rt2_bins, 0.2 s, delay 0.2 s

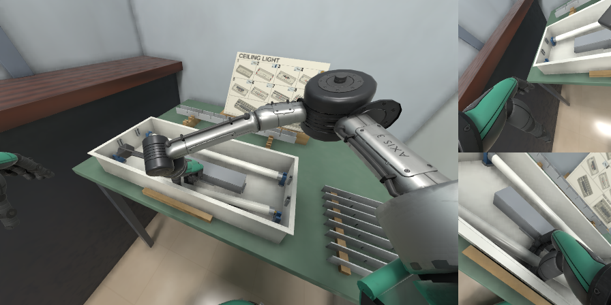R 487 -14 26, -9 6 -99, 83 -55 -11, 27, tips 15 26 125, 24 68 126, 6 68 125, -10 40 66, -22 39 59. L 459 285 142, 0 0 -100, -100 0 0, 96, tips 15 12 123, 21 -106 124, 4 -106 125, -13 -107 122, -28 -104 102. Base. Head -19 31. Camera 162 -29 436, 71 -28 -65, -32 -95 6

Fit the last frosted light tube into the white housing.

0 128 128 129 117 136 129 181 128 128 128 128 128 128 128 128 128 128 128 128 128 128 128 128 128 128 128 128 128 0 128 128 128 128 128 128 128 128 128 128 128 128 128 128 128 128 128 128 128 128
